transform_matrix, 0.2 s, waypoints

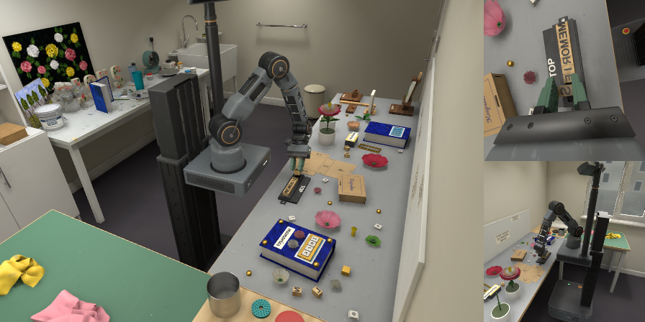R 317 162 880, 9 -65 -75, -99 4 -15, 25. Base. Camera 653 -1017 1677, -39 76 -53, 90 43 -5
matrix: -0.127 -0.988 0.092 0.317 -0.759 0.037 -0.650 0.162 0.638 -0.152 -0.754 0.880; gripper: 0.025
base: 0.000 0.000 0.000

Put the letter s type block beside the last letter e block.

matrix: -0.128 -0.988 0.087 0.314 -0.758 0.041 -0.651 0.160 0.639 -0.150 -0.754 0.876; gripper: 0.020
